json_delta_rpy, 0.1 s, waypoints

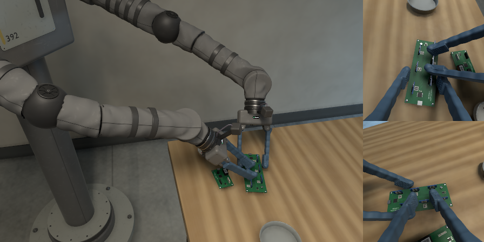R 767 126 794, 68 35 -64, 45 -89 0, 26. L 763 170 781, 28 -55 -78, -89 -45 0, 58. Camera 874 -463 1435, -39 67 -63, 87 50 0

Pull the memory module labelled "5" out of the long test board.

{"right": {"position": {"x": 0.8, "y": -0.2, "z": -0.1}, "rotation": {"roll": -0.1, "pitch": -0.3, "yaw": 0.4}, "grip": 0.00}, "left": {"position": {"x": -1.8, "y": 0.3, "z": -8.0}, "rotation": {"roll": 0.4, "pitch": 0.1, "yaw": 0.0}, "grip": 0.39}}
